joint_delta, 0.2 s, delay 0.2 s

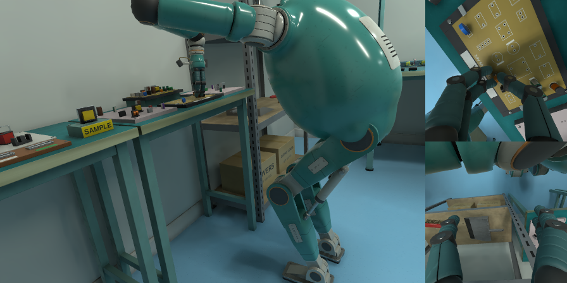R joints 53 110 40 135 -30 113 166, 220 -283 1036, 1 -1 -100, 0 100 -1, 126, tips 0 -75 146, 12 74 147, -12 74 147. L joints 127 79 -88 133 -80 88 47, 390 215 833, -2 17 -99, 84 -53 -11, 2, tips 0 10 145, 12 -14 147, -12 -5 144. Torso joints 330. Base. Camera -321 1001 949, 62 -73 -29, -78 -61 -12

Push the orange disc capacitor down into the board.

R500503500500502498500500 L500506507501505504496498t500491499i500500500m500508497 B500500500
